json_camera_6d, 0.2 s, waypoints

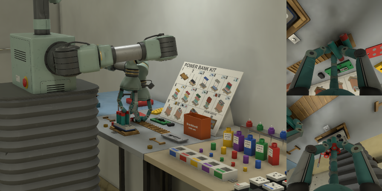R -64 64 2087, -9 99 14, -43 9 -90, 16, tips 0 -16 147, 14 8 147, -15 8 146. L -13 106 2236, 1 98 20, -51 -17 84, 20, tips 0 20 147, 13 -9 146, -14 -9 146. Base. Camera 577, -1 -98 -20
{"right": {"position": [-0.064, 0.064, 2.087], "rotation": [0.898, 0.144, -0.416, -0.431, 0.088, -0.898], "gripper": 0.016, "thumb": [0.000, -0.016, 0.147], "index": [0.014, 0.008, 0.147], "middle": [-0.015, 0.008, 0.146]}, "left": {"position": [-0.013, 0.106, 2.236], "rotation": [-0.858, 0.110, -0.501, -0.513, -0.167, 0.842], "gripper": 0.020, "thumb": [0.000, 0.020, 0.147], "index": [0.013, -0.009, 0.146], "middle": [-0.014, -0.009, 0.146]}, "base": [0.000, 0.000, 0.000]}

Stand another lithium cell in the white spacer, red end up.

{"right": {"position": [-0.062, 0.059, 2.087], "rotation": [0.894, 0.147, -0.423, -0.438, 0.091, -0.894], "gripper": 0.018, "thumb": [0.000, -0.016, 0.147], "index": [0.015, 0.008, 0.147], "middle": [-0.015, 0.008, 0.146]}, "left": {"position": [-0.011, 0.087, 2.224], "rotation": [-0.931, 0.097, -0.353, -0.362, -0.100, 0.927], "gripper": 0.005, "thumb": [0.000, 0.012, 0.144], "index": [0.011, -0.004, 0.144], "middle": [-0.011, -0.003, 0.144]}, "base": [0.000, 0.000, 0.000]}
